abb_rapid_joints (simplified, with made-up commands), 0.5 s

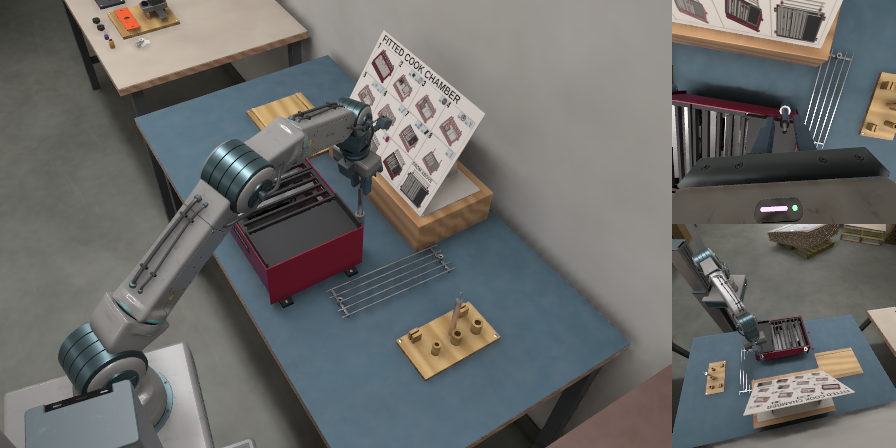R joints 70 49 18 66 -17 58 14, 396 -593 239, 8 -15 -98, -91 -42 -1, 27. Torso joints 543. Base. Camera -575 -186 1252, 64 -23 -74, -34 -94 0
MoveAbsJ [69.6,48.6,17.7,65.6,-16.5,58.1,13.9], v10, fine, tool0;
g_MoveTo 26.7;
Set_torso [542.6];
Set_base [0.0,0.0,0.0];

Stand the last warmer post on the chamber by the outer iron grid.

MoveAbsJ [67.2,56.5,17.6,46.4,-16.6,68.9,11.3], v200, fine, tool0;
Set_torso [541.2];
